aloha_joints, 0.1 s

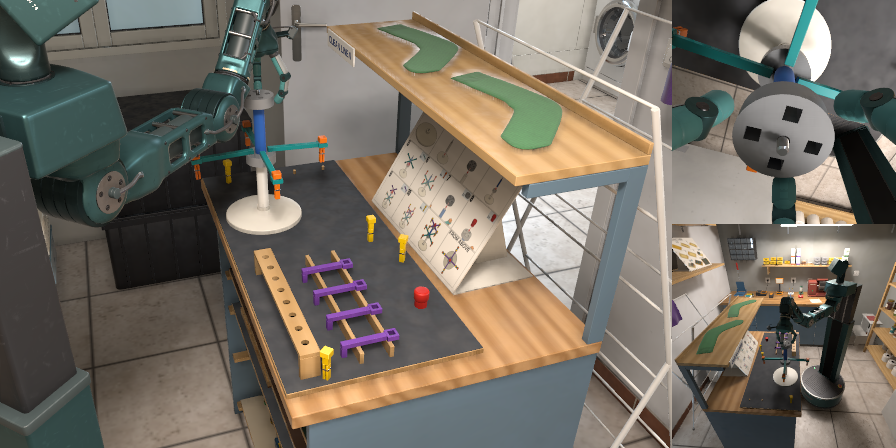R joints -4 81 61 20 -105 161, 668 82 318, 0 1 -100, -82 -57 -1, 75, tips 0 -46 152, 40 23 152, -40 23 152. Torso joints 606. Base. Camera -533 -722 834, 77 39 -51, 46 -89 1
[-0.074, 1.418, 1.062, 0.355, -1.835, 2.817, 0.51, 0.000, -0.046, 0.152, 0.040, 0.023, 0.152, -0.040, 0.023, 0.152, 0.606, 0.000, 0.000, 0.000]

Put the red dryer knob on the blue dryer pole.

[-0.045, 1.497, 0.997, 0.364, -1.850, 2.816, 0.46, 0.000, -0.042, 0.152, 0.035, 0.020, 0.152, -0.035, 0.020, 0.152, 0.606, 0.000, 0.000, 0.000]
